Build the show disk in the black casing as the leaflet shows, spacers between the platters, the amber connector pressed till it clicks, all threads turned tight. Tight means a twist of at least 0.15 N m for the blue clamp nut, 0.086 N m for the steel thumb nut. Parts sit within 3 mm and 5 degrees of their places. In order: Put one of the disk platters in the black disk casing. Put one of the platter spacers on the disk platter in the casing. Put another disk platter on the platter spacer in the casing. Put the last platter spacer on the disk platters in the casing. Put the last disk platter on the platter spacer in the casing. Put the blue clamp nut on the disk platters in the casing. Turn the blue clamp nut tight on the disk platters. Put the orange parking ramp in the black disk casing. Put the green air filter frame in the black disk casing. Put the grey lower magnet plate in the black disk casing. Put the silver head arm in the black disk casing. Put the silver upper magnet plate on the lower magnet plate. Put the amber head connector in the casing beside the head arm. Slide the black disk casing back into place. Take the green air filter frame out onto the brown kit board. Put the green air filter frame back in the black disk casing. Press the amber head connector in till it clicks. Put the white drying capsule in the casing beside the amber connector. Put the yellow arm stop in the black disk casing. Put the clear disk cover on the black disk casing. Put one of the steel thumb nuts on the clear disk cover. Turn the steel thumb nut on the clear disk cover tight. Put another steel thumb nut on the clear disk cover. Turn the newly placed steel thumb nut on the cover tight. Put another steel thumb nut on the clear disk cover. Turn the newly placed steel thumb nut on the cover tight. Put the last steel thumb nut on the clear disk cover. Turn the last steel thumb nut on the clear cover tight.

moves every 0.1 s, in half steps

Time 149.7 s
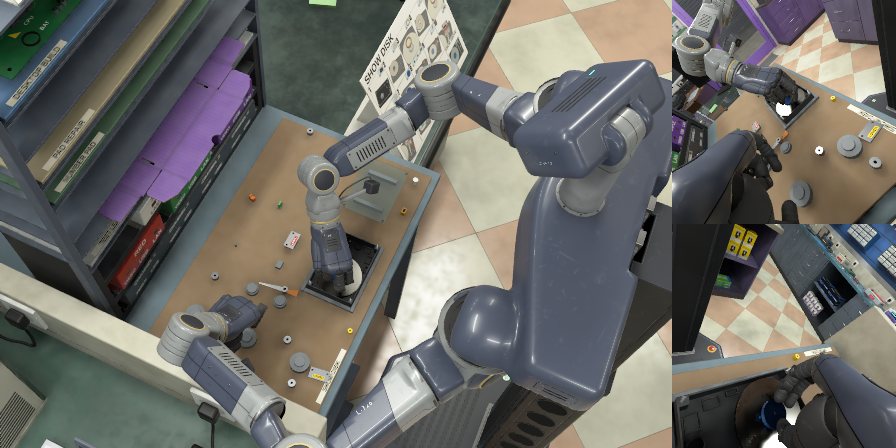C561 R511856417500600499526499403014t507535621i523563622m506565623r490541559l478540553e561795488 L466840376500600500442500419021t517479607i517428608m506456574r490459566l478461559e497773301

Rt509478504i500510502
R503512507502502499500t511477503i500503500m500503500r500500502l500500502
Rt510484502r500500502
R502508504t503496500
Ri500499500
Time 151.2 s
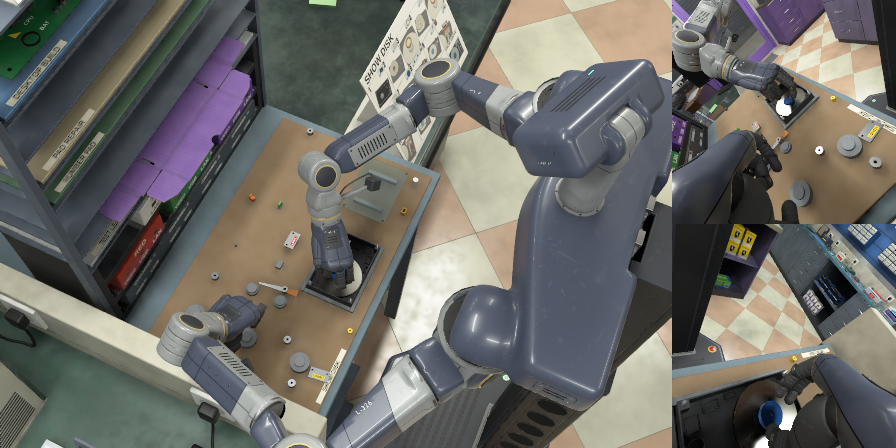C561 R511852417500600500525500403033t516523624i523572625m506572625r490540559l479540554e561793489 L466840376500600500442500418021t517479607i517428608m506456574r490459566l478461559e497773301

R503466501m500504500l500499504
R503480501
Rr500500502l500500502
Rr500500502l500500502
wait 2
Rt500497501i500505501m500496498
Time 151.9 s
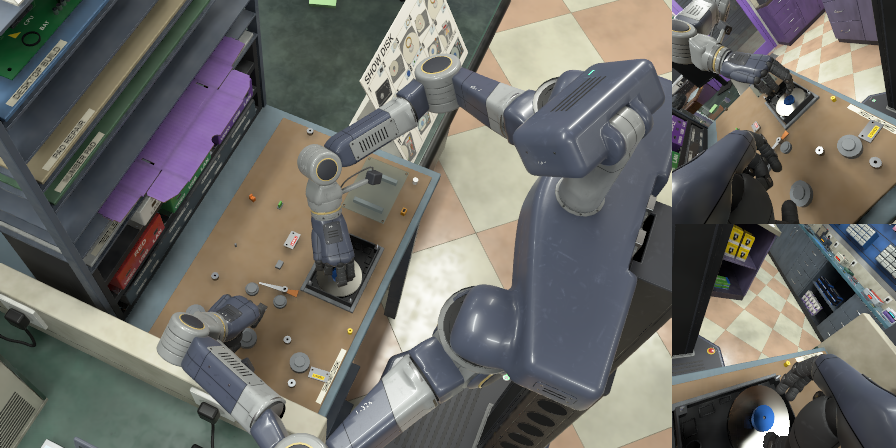C561 R511848417500600500525500403043t515517624i523576625m506576625r490540566l478539559e560792490 L466840376500600500442500419021t517479607i517428608m506456574r490459566l478461559e497773301

Rt500488502i497514502m499481487
Rt500480501i495522501m499473471
Rt501476498i494520498m500474457
Rt500482497i494515496m501488466
R503498501m501496480
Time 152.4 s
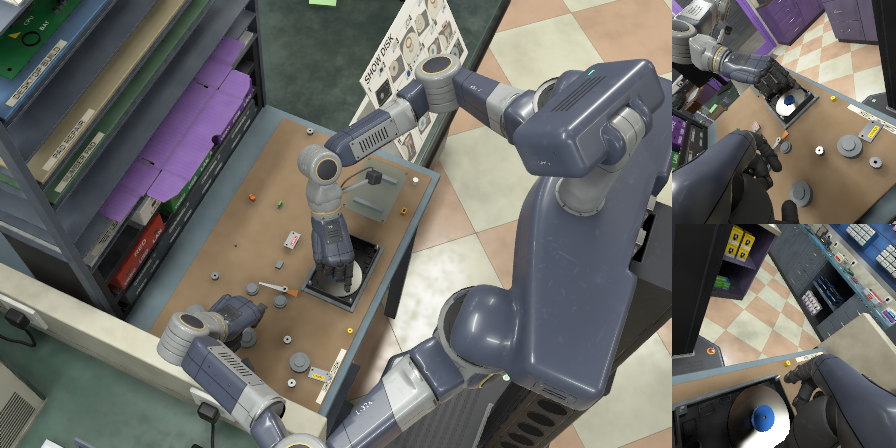C561 R511848417500600500525500403064t515492624i517599626m506544582r490540566l478539559e560792490 L466840376500600500442500419021t517479607i517428608m506456574r490459566l478461559e497773301

Rm500499492
hold
R501500502501502502500t500503501i500497500
R493500510501514502500t500511501i500489500e506496508
R486500517500528500500i500491500e515498513
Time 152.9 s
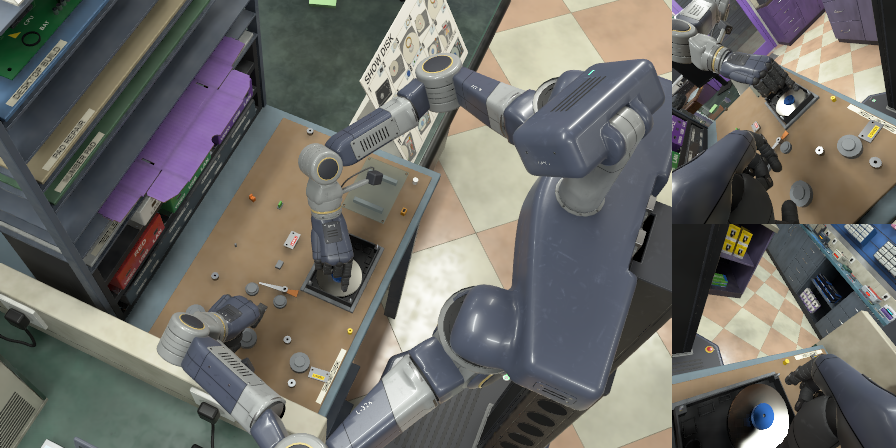C561 R510848418500600500520501402062t515492624i515596627m506543574r490540566l478539559e561791491 L466840376500600500442500419021t517479607i517428608m506456574r490459566l478461559e497773301

R479498525500538500500t500512500e525502517
R475498531498546501500t500511500i500493499e530504517
R472500535499552503500t500512500i500490500
R468500537501556502500t500512500i500489500
R466498536501556502500t500511500i500488500
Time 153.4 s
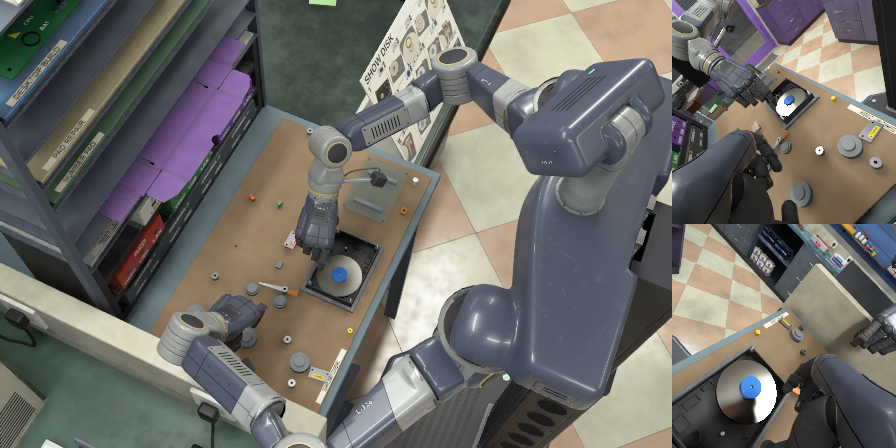C561 R502848427499600500476500403036t515511624i515581626m506543574r490540566l478539559e569792495 L466840376500600500442500419021t517479607i517428608m506456574r490459566l478461559e497773301

R466498536501556502500t500510500i500488500e522498514
R468500537501556502500t500509500i500488500e517494514
R468500537500556500500t500509500i500494500e516496510
R467498537501558502500t501500500i500496499e511500506
R468498535501558502500t501510498i501487497m500500498r500500499l501500499e505502502
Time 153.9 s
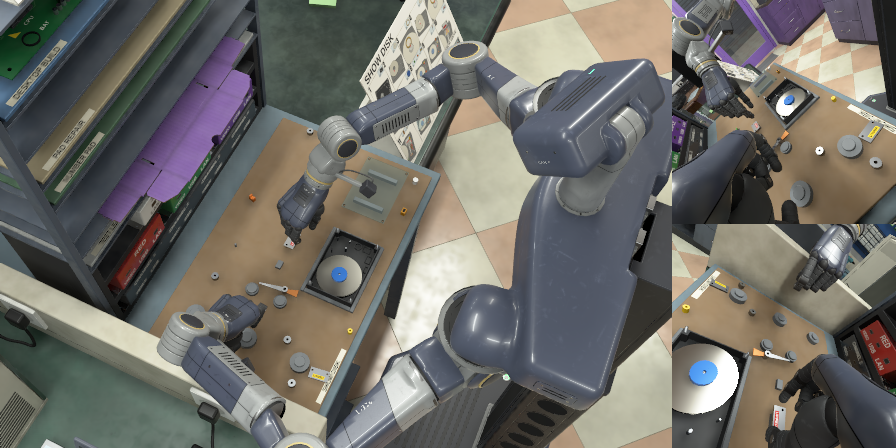C561 R492848437499600501429500430017t515524625i515568626m506543574r490540566l478539559e574792498 L466840376500600500442500419021t517479607i517428608m506456574r490459566l478461559e497773301

R468500535501558502500t500504500i500498500m500501500r500500501l501500500e501506497
R466500536500558500500t500510498i501492498m500500499r500500499l500500499e497510493
R466500536500556500500t499499501i499505501m500500501r500500501l500500501e491514486
R467500537501556502500t500499501m500500501e488516484
R468500535501558502500t500497501e482516480
